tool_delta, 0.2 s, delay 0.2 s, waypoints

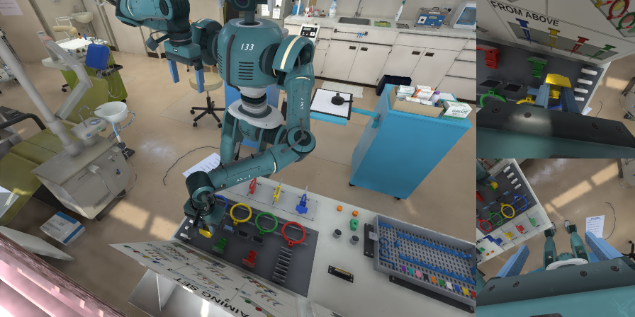R -164 305 680, 0 100 0, -78 0 63, 110. L -97 632 345, 0 100 -1, -92 0 40, 21. Base. Camera 1533, 0 69 73, 100 0 0

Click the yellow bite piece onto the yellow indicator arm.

R500500500 L447460421500499501479 B500500500
